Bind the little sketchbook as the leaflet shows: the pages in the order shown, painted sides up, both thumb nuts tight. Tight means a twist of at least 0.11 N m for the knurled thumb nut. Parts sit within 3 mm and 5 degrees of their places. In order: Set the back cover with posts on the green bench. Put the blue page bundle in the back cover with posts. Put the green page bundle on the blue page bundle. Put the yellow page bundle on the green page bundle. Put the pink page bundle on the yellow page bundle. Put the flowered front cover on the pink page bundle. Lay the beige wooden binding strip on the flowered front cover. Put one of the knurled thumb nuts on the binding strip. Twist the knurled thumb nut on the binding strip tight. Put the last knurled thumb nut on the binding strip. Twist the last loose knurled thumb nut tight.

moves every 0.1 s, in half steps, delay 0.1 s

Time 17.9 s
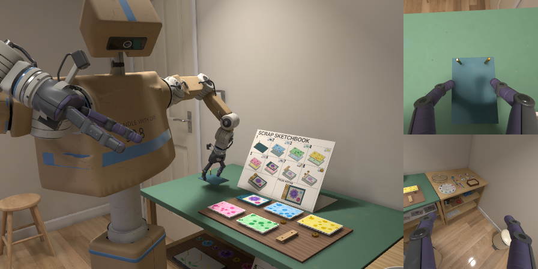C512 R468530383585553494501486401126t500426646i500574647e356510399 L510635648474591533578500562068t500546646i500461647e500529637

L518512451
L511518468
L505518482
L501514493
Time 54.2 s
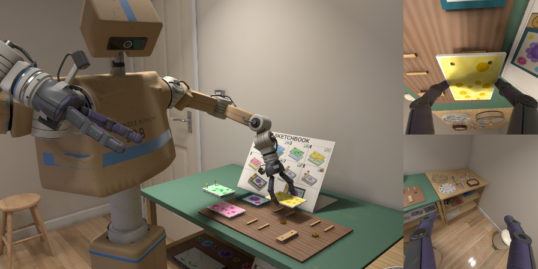C512 R468530383585553494501487401126t500426646i500574647e356510399 L572631572527591467578499562085t500553646i500452647e512543627

L426498585
L427498584
L426498585
L427498584500502500500
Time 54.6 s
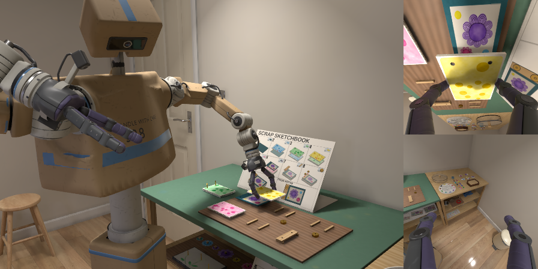C512 R468530383585553494501487401126t500426646i500574647e356510399 L559631587527591467578499562085t500553646i500452647e504533635

L426498587
L426498585e468446511
L427496584e469454509
L424496586
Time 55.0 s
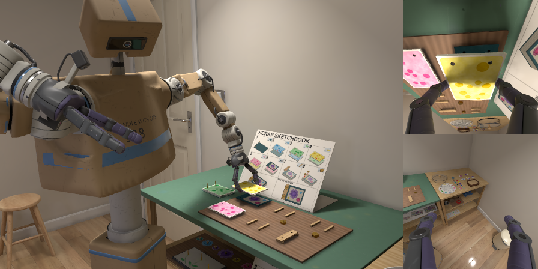C512 R468530383585553494501486401126t500426646i500574647e357510399 L544631605526591467579499561085t500553646i500452647e496520638

L427498584
L429500583500502500500
L435500576
L439502567
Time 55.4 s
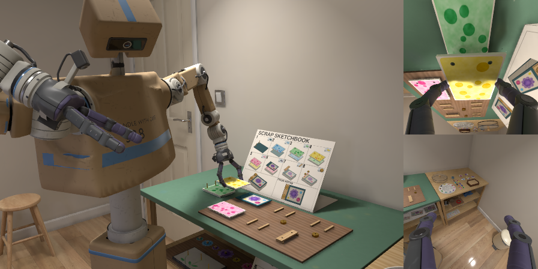C512 R468530383585553494501487401126t500426646i500574647e357510399 L529631623526591467579499561085t500553646i500452647e492514639

L452506552
L466508539
L477506527
L486504513
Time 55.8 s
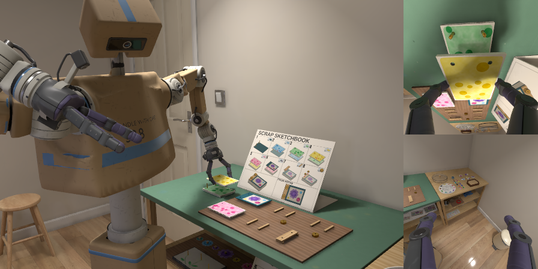C512 R468530383585553494501486401126t500426646i500574647e357510399 L518633634526591466580499561085t500553646i500452647e491515640

L494502505
hold
hold
hold
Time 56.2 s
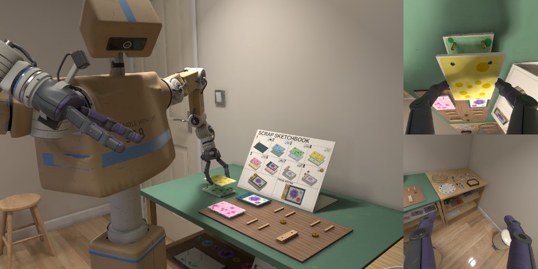C512 R468530383585553494501486401126t500426646i500574647e357510399 L517633637526591467580499561084t500553646i500452647e492517640

hold
L499496498
L501496497
hold
L501498497
hold
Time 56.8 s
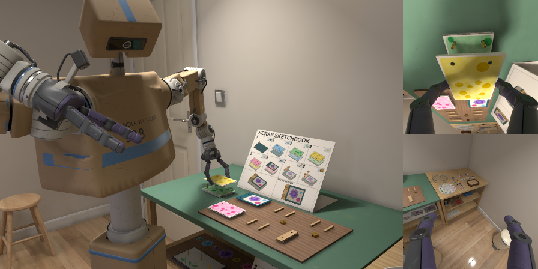C512 R468530383585553494501486401126t500426646i500574647e357510399 L517633636526591467580499561084t500553646i500452647e492516640

hold
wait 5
L498500501
L495502503498500501500
L492506506
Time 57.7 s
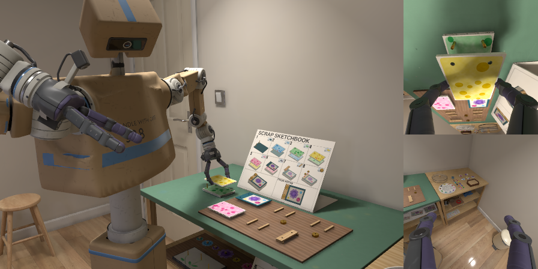C512 R468530383585553494501486401126t500426646i500574647e357510399 L517634636526590466580500561084t500553646i500452647e492517640

L490510507
L492512506
L492512506498498501500
L495510503
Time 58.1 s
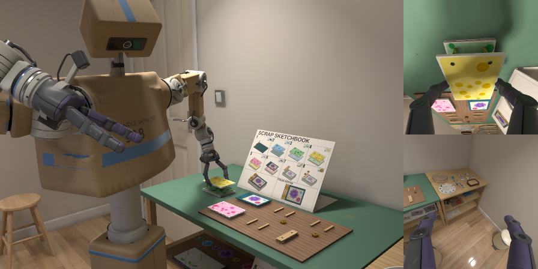C512 R468530383585553494501486401126t500426646i500574647e357510399 L515637638526590465579501561084t500553646i500452647e492521640

L496510500
L498510501
L500510500
L499512498
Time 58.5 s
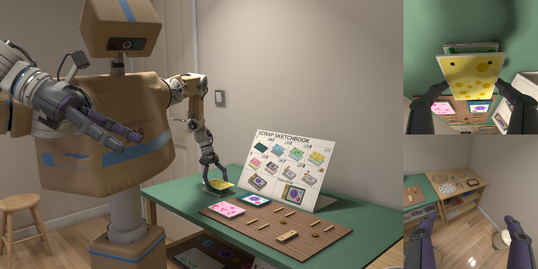C512 R468530383585553494501486401126t500426646i500574647e357510399 L515639638526590465579501561084t500553646i500452647e493524640

L499516498
L499518498
L500516500
L498512501
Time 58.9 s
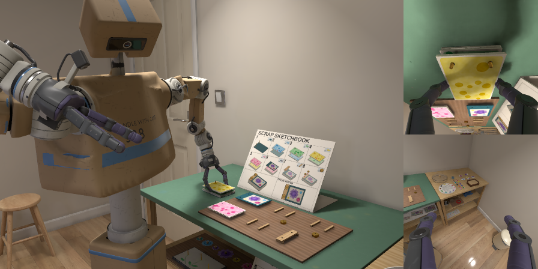C512 R468530383585553494501486401126t500426646i500574647e357510399 L515643638526590465579501561084t500553646i500452647e494528640

L498506501
L499502498
hold
hold
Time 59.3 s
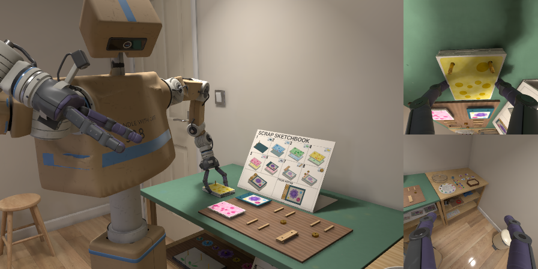C512 R468530383585553494501486401126t500426646i500574647e357510399 L515645638526590465579501561084t500553646i500452647e495529639

hold
L500496500t500494501i500509500
Lt500499500i500500501
L499494498t500502500i500498500
Lt500504500i500496500
Lt500510500i500489500
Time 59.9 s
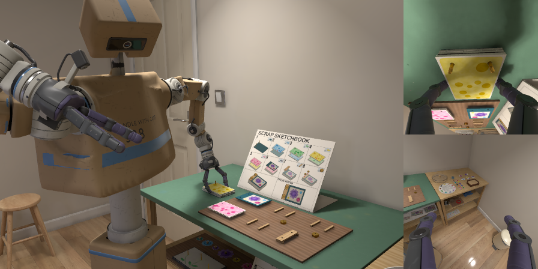C512 R468530383585553494501486401126t500426646i500574647e357510399 L515644638526590465579501561089t500555646i500450647e495529639

Lt500507500
Lt500502500
Li500498499
L500496500
L500490500
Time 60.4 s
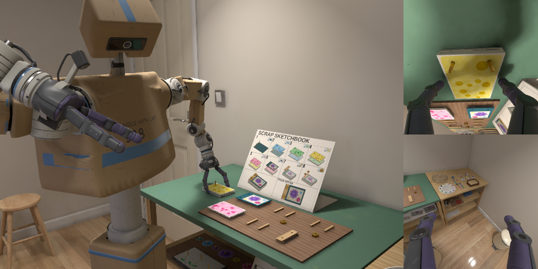C512 R468530383585553494501486401126t500426646i500574647e357510399 L515644638526590465579501561105t500561646i500440647e495529639

L499482498
L499470494
L501458484
L502454463499500498500
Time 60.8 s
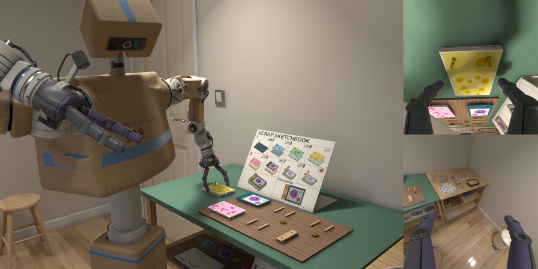C512 R468530383585553494501486401126t500426646i500574647e357510399 L515640637526590465579501561104t500561646i500440646e493522640

L504458445
L506470426496500497500
L506480412495500498500
L507490403494500496500
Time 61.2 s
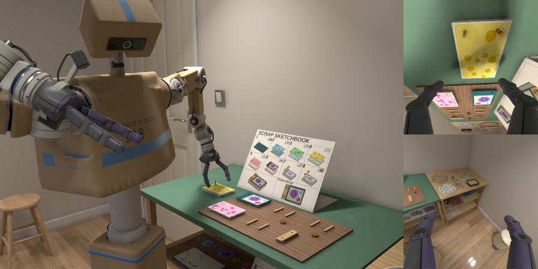C512 R468530383585553494501486401126t500426646i500574647e357510399 L516633625527589465579500562104t500561646i500440646e491514640

L507494401496500495500
L508496398495500494500
L509496400493500495500
L509496404494498496500
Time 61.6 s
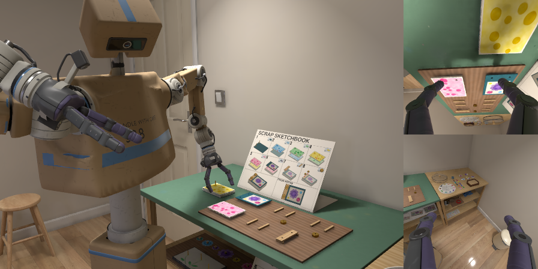C512 R468530383585553494501486401126t500426646i500574647e357510399 L517632607530588462579500562104t500561646i500440646e492515639

L507498410494498496500
L507500419
L504502431496500497500
L504502449
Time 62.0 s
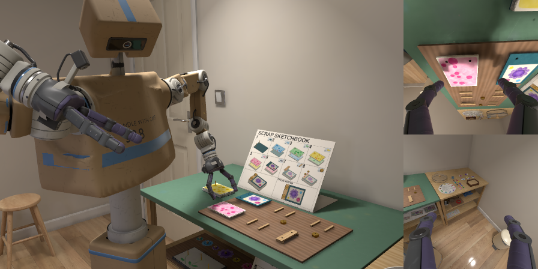C512 R468530383585553494501487401126t500426646i500574647e357510399 L520632588533585459578500563104t500561646i500440646e494521639

L501502462
L501500475
L500500487
L500500496
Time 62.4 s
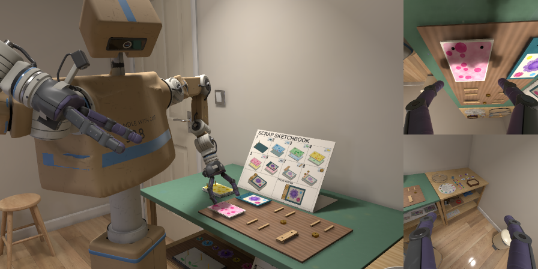C512 R468530383585553494501487401126t500426646i500574647e357510399 L520632579534585458578500563104t500561646i500440646e496526639

hold
hold
hold
L497504499
L497512499
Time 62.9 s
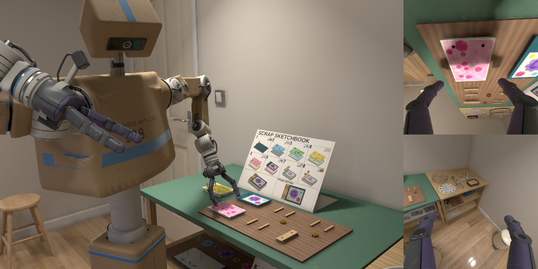C512 R468530383585553494501487401126t500426646i500574647e357510399 L520633578533585458578500563104t500561646i500440646e496526639

L496524502
L497530504
L498532501
L497528499
